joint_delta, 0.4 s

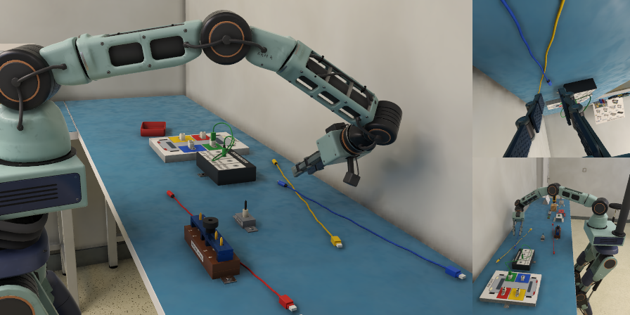R joints 24 73 1 50 47 88 50, 635 -35 80, -3 81 -58, -100 -3 0, 32. Torso joints 396. Base. Camera -88 -997 479, 46 84 -30, 88 -48 2

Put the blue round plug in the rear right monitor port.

R481490507537507466495487 B500500500
